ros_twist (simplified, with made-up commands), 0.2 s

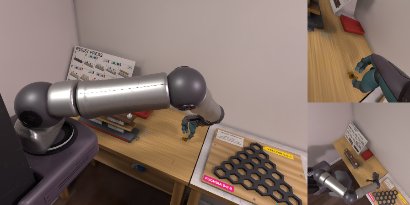R 539 -298 47, 0 1 -100, 73 68 1, 27, tips 15 26 124, 23 68 125, 6 68 125, -10 40 66, -22 39 59. Base. Camera -204 -398 700, 77 30 -56, 41 -91 8

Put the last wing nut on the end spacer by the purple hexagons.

twist: {linear: {x: 0.001, y: 0.009, z: -0.087}, angular: {x: 0.00, y: 0.00, z: -0.02}}
gripper: {position: 0.027}
thumb: {thumb_x: 0.000, thumb_y: 0.000, thumb_z: 0.000}
index: {index_x: 0.000, index_y: 0.000, index_z: 0.000}
middle: {middle_x: 0.000, middle_y: 0.000, middle_z: 0.000}
ring: {ring_x: 0.000, ring_y: 0.000, ring_z: 0.000}
little: {little_x: 0.000, little_y: 0.000, little_z: 0.000}
cmd_vel: {linear: {x: 0.000, y: 0.000}, angular: {z: 0.00}}
